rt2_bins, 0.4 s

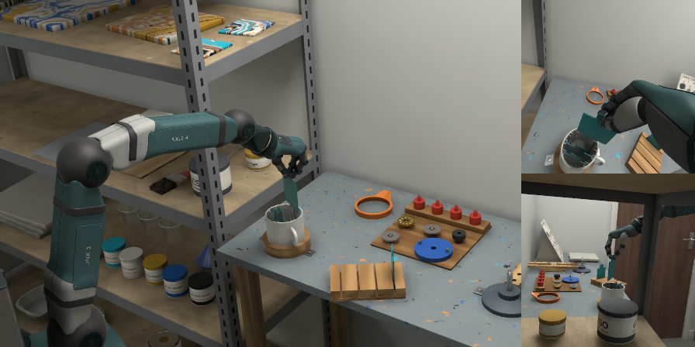R 631 161 206, 13 31 -94, 99 -15 9, 0, tips 15 41 124, 24 53 125, 7 53 126. Base. Camera -123 -1326 1074, 37 81 -46, 88 -46 -10

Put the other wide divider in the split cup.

0 126 134 118 128 129 129 255 128 128 128 128 128 128 128 128 128 128 128 128
